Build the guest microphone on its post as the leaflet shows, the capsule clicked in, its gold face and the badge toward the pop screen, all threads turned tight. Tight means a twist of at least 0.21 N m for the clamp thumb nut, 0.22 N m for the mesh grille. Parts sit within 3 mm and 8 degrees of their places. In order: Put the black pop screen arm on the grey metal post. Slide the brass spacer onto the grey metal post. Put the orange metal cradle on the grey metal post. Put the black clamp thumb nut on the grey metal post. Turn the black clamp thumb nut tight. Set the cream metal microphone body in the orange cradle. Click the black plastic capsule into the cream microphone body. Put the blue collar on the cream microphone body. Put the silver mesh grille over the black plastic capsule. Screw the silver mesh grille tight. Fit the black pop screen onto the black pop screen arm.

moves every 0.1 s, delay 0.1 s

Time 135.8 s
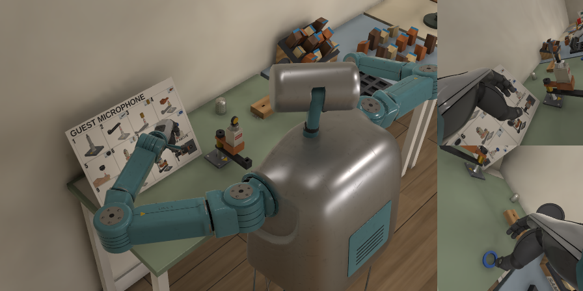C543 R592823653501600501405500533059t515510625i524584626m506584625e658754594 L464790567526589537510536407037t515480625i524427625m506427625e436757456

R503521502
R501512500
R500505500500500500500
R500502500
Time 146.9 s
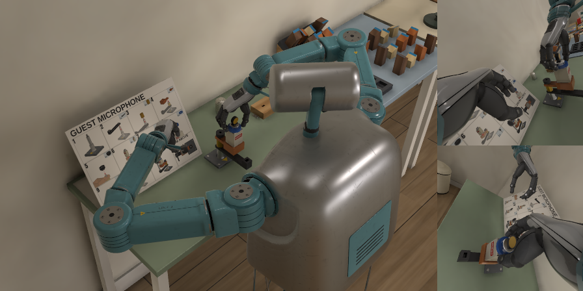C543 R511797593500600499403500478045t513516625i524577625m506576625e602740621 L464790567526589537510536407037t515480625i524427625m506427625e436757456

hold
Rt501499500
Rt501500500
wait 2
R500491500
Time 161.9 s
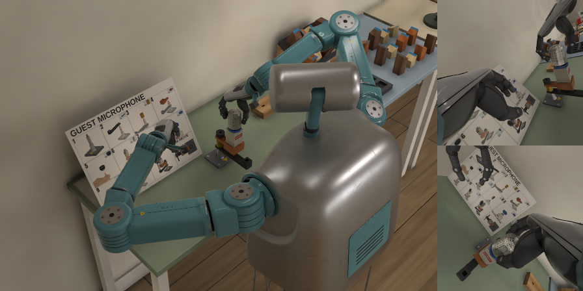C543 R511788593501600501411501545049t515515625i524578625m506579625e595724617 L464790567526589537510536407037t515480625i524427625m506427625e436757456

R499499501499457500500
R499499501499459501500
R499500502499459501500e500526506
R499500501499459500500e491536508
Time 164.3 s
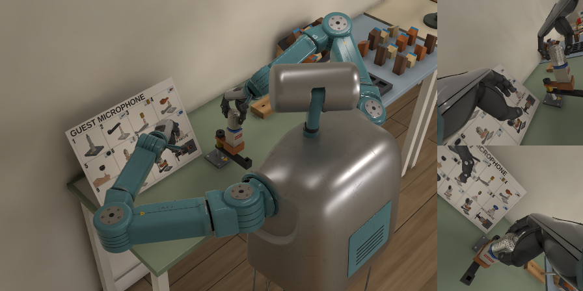C543 R511788593500600500440500580036t515522624i524573625m507573625e584723616 L464790567526589537511536407037t515480625i524427625m506427625e436757456

R500500500500557500500t501504500i500498500m500498500e452493476
R500500499500552499500t500499500i500501500m500501500
R500499499500516499500t500499500e487496491
R500500500500473500500t500499500i500502500m500502500
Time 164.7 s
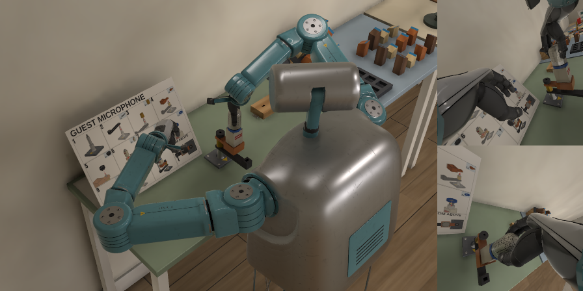C543 R511788593500600500516500599038t515520624i524574625m507574625e565721607 L464790567526589537511536407037t515480625i524427625m506427625e436757456

R501500501500449500500t500498500i500503500m500503500
R501500500500443500500t500497500i500504500m500504500e547503520
R500500499500443500500t500496500i500502500m500503500
R500500499500443500500
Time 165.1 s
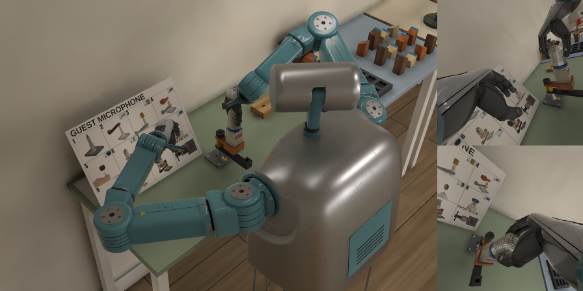C543 R511788593500600500460500592044t515518624i524577625m507577625e577720613 L464790567526589537510536407037t515480625i524427625m506427625e436757456

R501500500499444500500e552517514
R501500500499446500500i500501500
R500500500499451500500
R499500501500456500500
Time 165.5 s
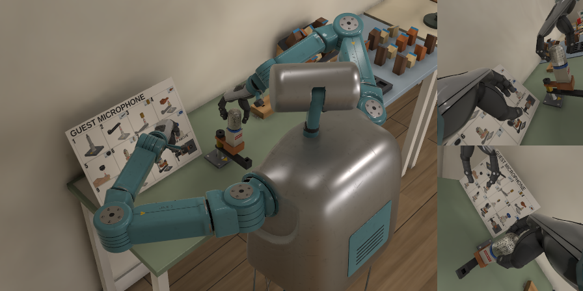C543 R511788593501600500406501535048t515515624i524578625m507579625e598726618 L464790567526589537510536407037t515480625i524427625m506427625e436757456

R499499501499460501500
R499499501499474502500e504506501
hold
hold
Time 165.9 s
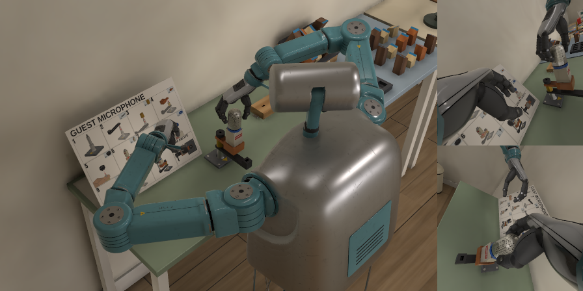C543 R511788593500600500402500481049t515515624i524579625m507579625e603731620 L464790567526589537511536407037t515480625i524427625m506427625e436757456

hold
R500500500
R500500500500492499500
R500500500500477499500e495520505 Le500499500
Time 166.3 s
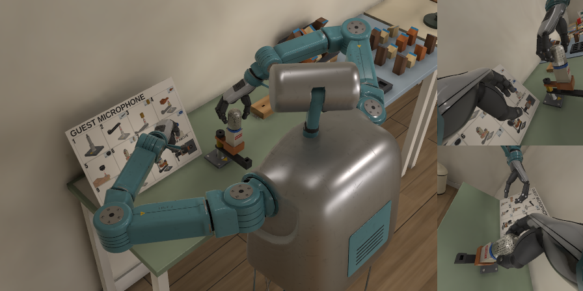C543 R511788593500600500402500479049t515515624i524579625m507579625e603731619 L464790567526589537510536407037t515480625i524427625m506427625e436757456

R500500500500465500500t500501500m500499500e490536507
R500501501500456500500t500505500i500495500m500495500
R500501500500449499500
R499500499500444500500t500505500m500495500
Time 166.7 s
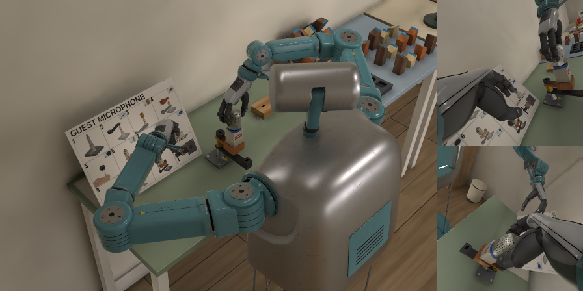C543 R511788594500600500427500432044t515517624i524577625m507576625e598741622 L464790567526589537511535407037t515480625i524427625m506427625e436757456

R500500499500443500500t501500500i499500500m500499500
R500500500500472500500t501505499i499499500m500498499
R499500500501516500500t501512498i499495500m500495499e513495502
R501500501501546499500t500518497i499492499m500492498
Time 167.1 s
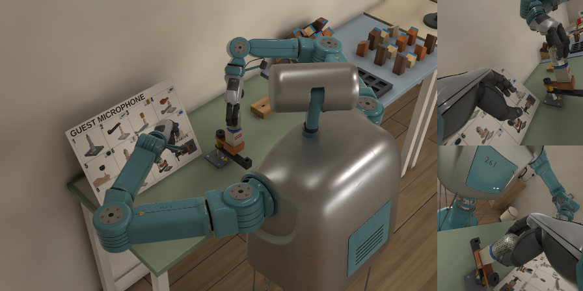C543 R510788593500600500472500404039t516519624i524574625m507574625e583746620 L464790567526589537511536407037t515480625i524427625m506427625e436757456

R501500500501556500500t500516497
R500500500500554501500t501517496i499491498m499490497e536481500
R500500500500549501500
R500500500500545501500t502515497i499492499e515477496
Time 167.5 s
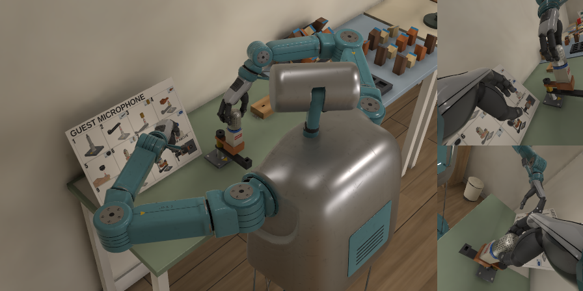C543 R511788593501600501413501450036t515522624i524573625m506573625e599741622 L464790567526589537510536407037t515480625i524427625m506427625e436757456

R500500500500544501500m500491498
R500500500500544500500e496481496
R500500500500546500500t501515497
R499500500500549501500t501513497i500494498m500492498e475482495
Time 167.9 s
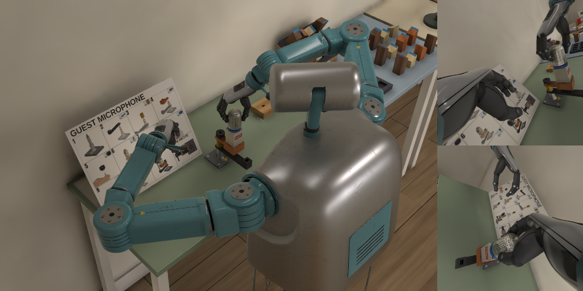C543 R511788593501600501401501512036t515521624i523573625m507573625e602732620 L464790567526589537510536407037t515480625i524427625m506427625e436757456

R500500500500552501500t501512498i500495499m500493498
R500500500500554501500t501511498
R499500500500556501500t501512497e447486485
R499500500500557500500
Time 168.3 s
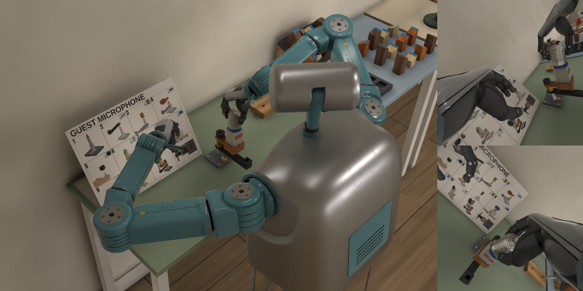C543 R511788593500600500436500577037t515521624i524572625m507573625e588726617 L464790567526589537510536407037t515480625i524427625m506427625e436757456

R500500500500557500500t501508499i499497500m499495499e449491478
R500500499500557500500t500502500i500499500m500499500e454484472
R500500499500544500500t500499500i500501500m500501500e467484475
R500500499500502500500t500499500i500502500m500502500
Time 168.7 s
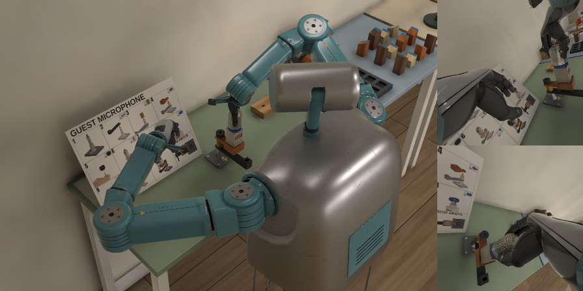C543 R511788593500600500512500599038t514520624i524573626m507573626e567721608 L464790567526589537511535407037t515480625i524427625m506427625e436757456

R500500500500463499500t500498500i500503500m500502500
R501500501500446500500t500498500i500503500m500503500e541500519
R500500500500443500500t500495500i500504500m500504500
R500500499500442500500t500497500
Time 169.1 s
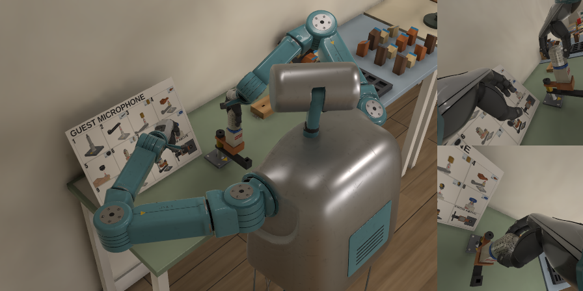C543 R511788593500600500464500593044t515517624i524576626m507576625e573719610 L464790567526589537510536407037t515480625i524427625m506427625e436757456

R500500500499443500500e556514518
R501500500499445500500
R500499500500448500500
R500500500500452500500t501500500
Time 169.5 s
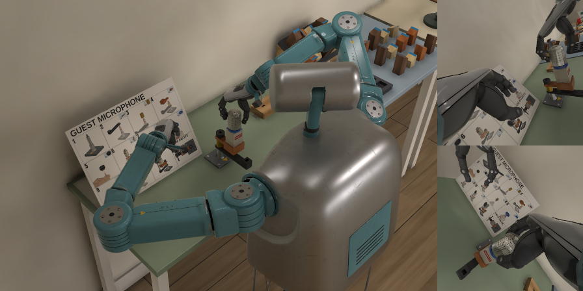C543 R511789593501600500408501539049t514515624i524578625m507579625e595724617 L464790567526589537510536407037t515480625i524427625m506427625e436757456

R499500501499456500500
R499499501499459501500
R499499500499460501500
R499500500499459501500e492533507
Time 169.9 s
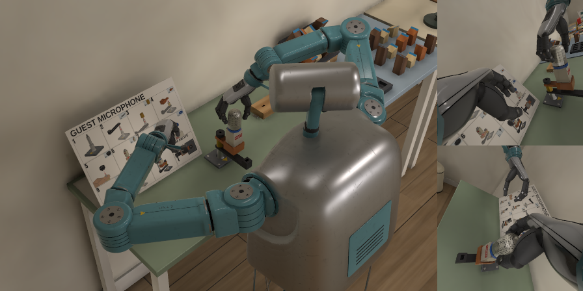C543 R511788593501600501403501477049t515515624i524578625m507579625e602730619 L464790567526589537511536407037t515480625i524427625m506427625e436757456

R500500500500456500500t500505500i500495500m500495500e483538507
R501501501500450500500
R500500500500445500500t500505500i500495500m500495500
R499500499500443500500t500504500i500496500m500496500e453509494
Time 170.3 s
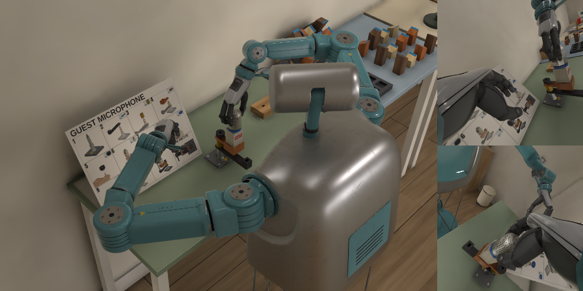C543 R511788593500600500439500421041t515518624i524574626m507575626e596743622 L464790567526589537511536407037t515480625i524427625m506427625e436757456

R499500499500464500500i499498499m500498499
R500500500501507499500t500509498i499495499m500496498
R501501501501542499500t500516497i499493499m499494498e535492505
R501500501501555500500t501517496i499493499
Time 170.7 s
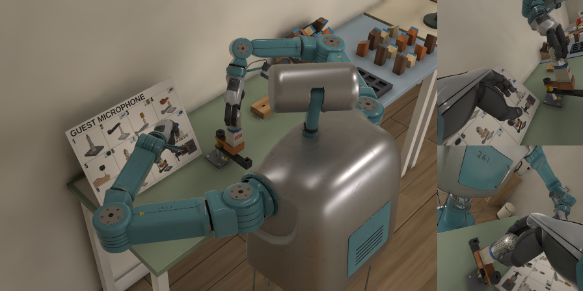C543 R511788593501600500459501409038t515520624i524573625m507573625e585745621 L464790567526589537511536407037t515480625i524427625m506427625e436757456

R500500500500555501500i499491498m500492498e540483501
R500500500500550501500t502516497i499490498m500491498e530478498
R500500500500545501500
R500500500500543501500
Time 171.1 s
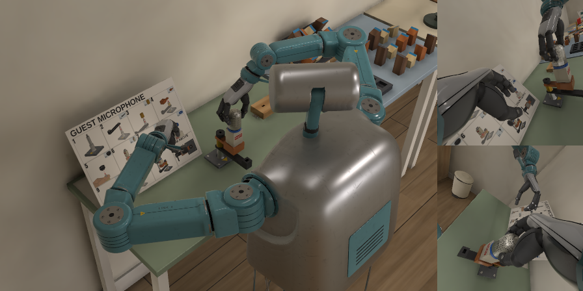C543 R511788593501600501407501462036t514521624i524572625m506573625e601738621 L464790567526589537511536407037t515480625i524427625m506427625e436757456

R500500500500543500500e498477495
R500500500500543500500t502514497i499492499m500493498
R500500500500546500500i499493499
R500500500500549501500t502512498m500494499e468486494
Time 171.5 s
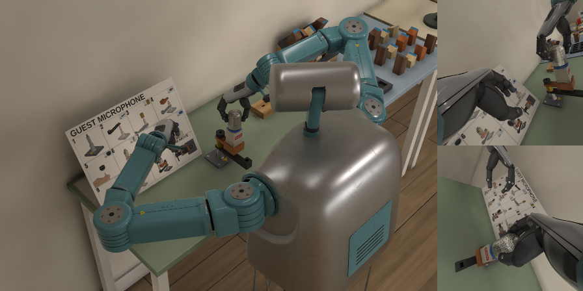C543 R511789593501600501403501524036t514521624i524572625m506573625e601730619 L464790567526589537510536407037t515480625i524427625m506427625e436756456

R500500500500552501500t502511498i499494499
R500500500500555500500m500495499e448484485
R499500500500557500500t502510498
R500500500500557500500t502508499i499495499m500496499e446491478
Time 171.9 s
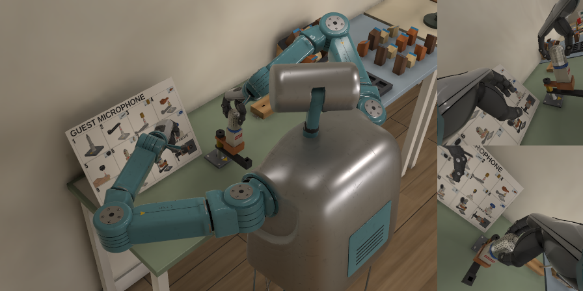C543 R511788593500600500447500585037t515521624i525572625m506573625e585724616 L464790567526589537511535407037t515480625i524427625m506427625e436757456

R500500499500557500500t501504500i499498500m500498500e450492475
R500500499500556499500t499500500i500501500m500501500e457482469
R500500499500538499500t500499500e473482475
R500500500501516500500t500499500i500502500m500502500
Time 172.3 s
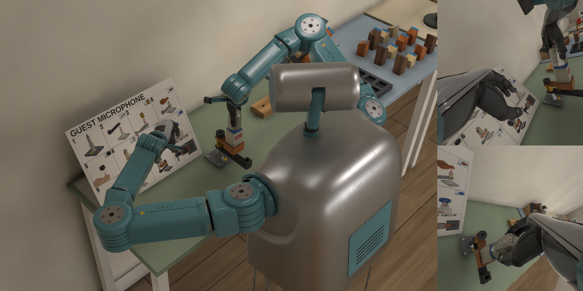C543 R511788593500600500523500597039t514519625i524573626m506574626e564719606 L464790567526589537511535407037t515480625i524427625m506427625e436757456

R501500500t501498500i500502500m500502500
Rt500496500i500505500m500505500
Rt500495500
Rt500497500
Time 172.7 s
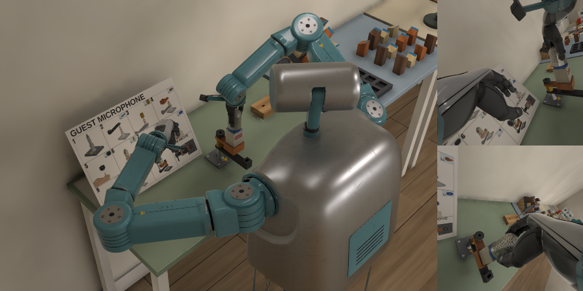C543 R511789593500600501530499596045t515516625i525577626m506577626e562716603 L464790567526589537510536407037t515480625i524427625m506427625e436757456

R500500500500499500500i499501500
R500500500500482500500
R500500501499459500500
R500500501499446500500e540497519
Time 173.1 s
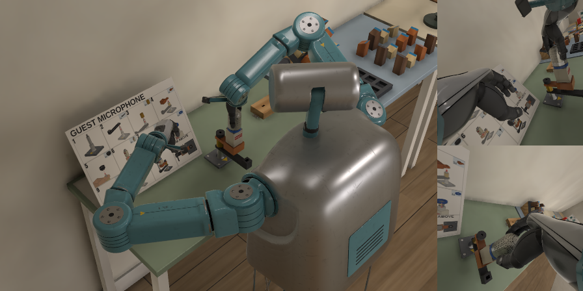C543 R511789593500600500512500599050t515514624i524579626m506579626e563716604 L464790567526589537511536407037t515480625i524427625m506427625e436757456

R501500500500444500500
R500500499500444500500t500501500
R500500500500443500500e554514520
R500500501500445500500
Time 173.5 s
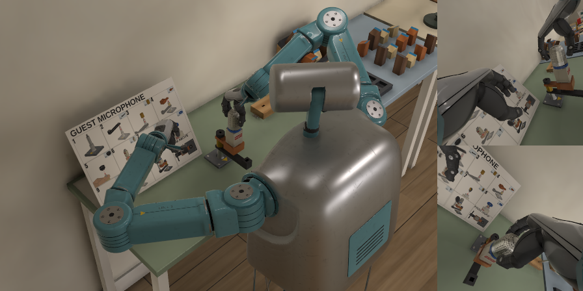C543 R511789593501600500435500576049t515515624i524579626m506579626e582717613 L464790567526589537511536407037t515480625i524427625m506427625e436757456

R501500500500448500500
R500500500499453500500
R500500501499457500500
R499500501499460500500
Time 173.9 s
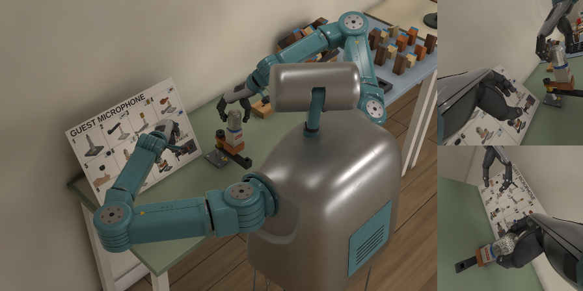C543 R511789593501600501401501513049t515515624i524579626m506579626e600724618 L464790567526589537511536407037t515480625i524427625m506427625e436757456

R499500501499461500500
R499499501500460500500e497532508 Le500500501
R500500500500459501500t500502500i500498500m500498500e490542509
R501501500500454500500t500505500i500495500m500494500
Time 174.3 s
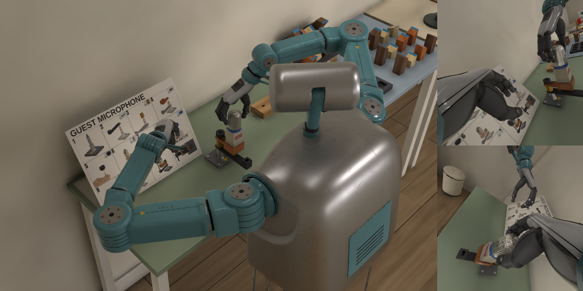C543 R511788593501600501410501457049t515515624i524579626m506579626e602732620 L464790567526589537511536407037t515480625i524427625m506427625e436757456

R500501500500447499500i500495500
R499500500500443499500t500505500i500495500m500494500
R499500500500446500500t500501500i500499500m500499500
R500500500500480500500t500506499i500497499m500497499e483501497
